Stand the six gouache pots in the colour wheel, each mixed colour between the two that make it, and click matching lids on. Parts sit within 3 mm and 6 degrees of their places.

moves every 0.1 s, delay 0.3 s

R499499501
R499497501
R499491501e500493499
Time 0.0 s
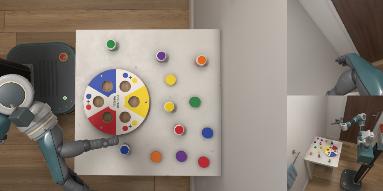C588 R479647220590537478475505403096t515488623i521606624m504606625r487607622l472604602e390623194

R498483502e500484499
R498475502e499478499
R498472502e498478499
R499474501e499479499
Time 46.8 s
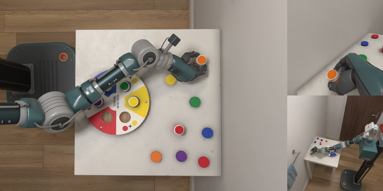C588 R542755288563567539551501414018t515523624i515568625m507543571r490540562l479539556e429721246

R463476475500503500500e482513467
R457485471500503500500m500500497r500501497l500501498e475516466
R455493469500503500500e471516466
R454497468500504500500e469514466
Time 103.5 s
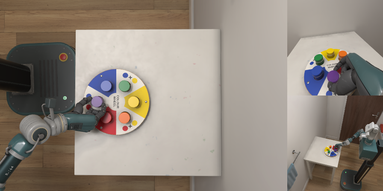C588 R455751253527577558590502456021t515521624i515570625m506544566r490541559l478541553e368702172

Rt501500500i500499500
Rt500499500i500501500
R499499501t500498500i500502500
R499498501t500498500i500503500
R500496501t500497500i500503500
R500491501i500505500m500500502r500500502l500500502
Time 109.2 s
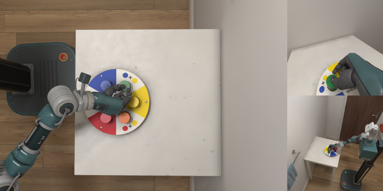C588 R480747263539577550578501437000t512537624i516561625m507544574r490540566l478539560e387725194

R502516496t502500500i500498500e497499498
R499523500e493503501
R498524500e493505503
R498524501e495505503
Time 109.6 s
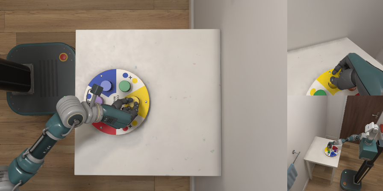C588 R486748253538581545575501434000t515537624i516557626m507544574r490540566l478539560e389722191

R498516502t496500500e498503502
R497503503t495499500e502500500
R494493497500501503500t494499500i499503501e499495494
R488487487501503500500t494499500i499503500e490489485
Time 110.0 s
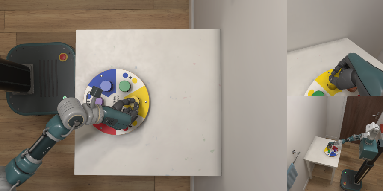C588 R486749252541579545575499434000t519538624i517554625m506544574r490540566l478539560e388722191

R483487474503504497500t496499500
R477495467504505497500t501500500i500500499
R480504471503504497500i500499500
R489510485
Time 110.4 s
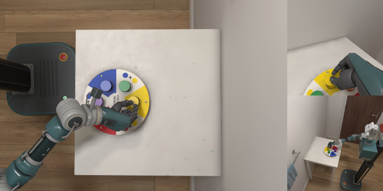C588 R484747250540580544574501432000t514538624i516557626m506544574r490540566l478539560e387720188

R497517496
R500524501
R498524501
Ri499502501
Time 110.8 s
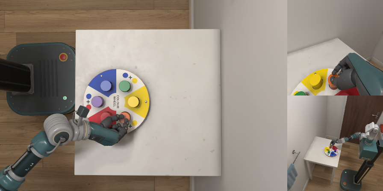C588 R477747239546577545570501429000t514538624i516556625m506544574r490540566l478539560e376714180

R498514502t495499500i499503501e501501500
R499502502t493499500e505496496
R492492502i498504501e501491493
R481486502501500501500t493499500i498504501e491487490
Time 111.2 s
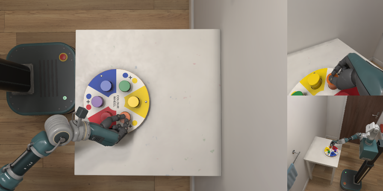C588 R478749239548575546570498429000t519538624i517554625m506544574r490540566l478539560e374715181

R468487502502501499500i500501500e480483487
R459494502502501498500t501500500i500499500
R465503502t503500500
R480511502
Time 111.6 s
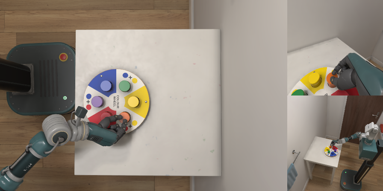C588 R475747239546576546570501428000t513537624i516557626m506544574r490540566l478539560e374712179

R494518501
R499524501
R499523501
R498522501
